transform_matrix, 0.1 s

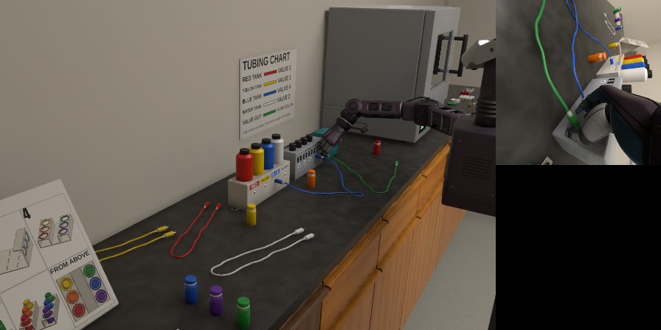R 625 -301 56, 50 -14 -86, -3 98 -17, 16, tips 12 20 105, 13 61 105, 5 36 62, -8 34 55, -18 33 50. Base. Camera -99 1317 653, 52 -78 -35, -83 -56 1
matrix: -0.866 -0.025 0.499 0.625 -0.108 0.985 -0.137 -0.301 -0.488 -0.172 -0.856 0.056; gripper: 0.016; thumb: 0.012 0.020 0.105; index: 0.013 0.061 0.105; middle: 0.005 0.036 0.062; ring: -0.008 0.034 0.055; little: -0.018 0.033 0.050
base: 0.000 0.000 0.000

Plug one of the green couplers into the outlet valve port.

matrix: -0.865 -0.026 0.501 0.626 -0.109 0.985 -0.137 -0.300 -0.490 -0.173 -0.854 0.056; gripper: 0.019; thumb: 0.012 0.019 0.105; index: 0.013 0.062 0.106; middle: 0.005 0.036 0.063
